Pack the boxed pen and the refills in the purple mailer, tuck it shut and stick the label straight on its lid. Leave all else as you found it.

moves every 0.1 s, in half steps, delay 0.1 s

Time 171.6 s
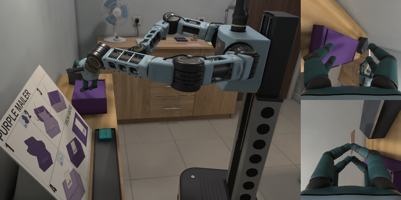C526 R438594550403523504523597500000t519495630i519506630m481506630r481495631e528555610 L433596500454562564463421550080t519548631i519452631m481452631r481548631e528563433

R539504352499442494500
R533510351500458496500
R529516355
R521514394e485514424
R515508437e492506449
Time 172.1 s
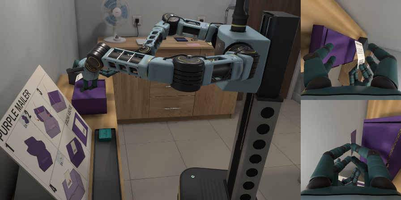C526 R443596524405526483525597506000t519495630i519506630m481506630r481495631e526556600 L433596500454562564463421550080t519548631i519452631m481452631r481548631e528563433

hold
hold
hold
hold
L503498501
hold
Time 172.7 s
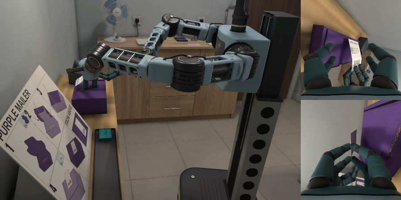C526 R444597521405526482525597506000t519495630i519506630m481506630r481495631e525556598 L433596500454562564463421549080t519548631i519452631m481452631r481548631e528563433

R501500502
hold
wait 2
R500514500
R497530499 L501498506
R500542500502500495500 L493500524
